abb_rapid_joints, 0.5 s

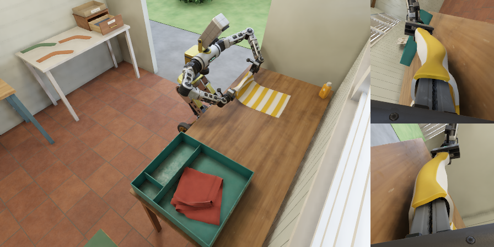R joints 111 61 -134 107 15 50 164, 406 -118 87, 0 99 -14, 23 14 96, 3. L joints 112 62 -136 108 15 50 165, 404 121 89, 1 -99 -15, -23 14 -96, 3. Torso joints 234. Base. Camera 944 -1368 1180, -44 51 -74, 79 61 -5
T_ROB_R: MoveAbsJ [110.6,61.4,-134.2,106.7,15.5,50.2,164.4], vmax, fine, tool0;
T_ROB_R: g_MoveTo 3.2;
T_ROB_L: MoveAbsJ [112.2,62.3,-135.5,107.8,15.2,49.5,164.7], vmax, fine, tool0;
T_ROB_L: g_MoveTo 3.2;
Set_torso [234.4];
Set_base [0.0,0.0,0.0];

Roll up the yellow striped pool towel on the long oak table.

T_ROB_R: MoveAbsJ [113.3,61.6,-136.6,108.7,11.3,47.8,166.7], vmax, fine, tool0;
T_ROB_R: g_MoveTo 1.2;
T_ROB_L: MoveAbsJ [114.9,62.5,-138.1,109.8,11.2,47.0,166.6], vmax, fine, tool0;
T_ROB_L: g_MoveTo 0.1;
Set_base [0.1,0.0,0.0];
